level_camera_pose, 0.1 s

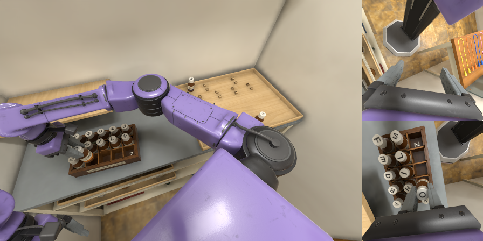R -369 489 208, 16 99 4, 27 0 -96, 28. L -275 476 -75, 35 86 -37, -18 -32 -93, 94. Base. Head -44 55. Camera 641, 0 82 57, 100 0 0
R408622302516599504527500404028 L431619231535586463482468407094 B500500500 E500500

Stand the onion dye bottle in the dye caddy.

R408623302516599504527500404000
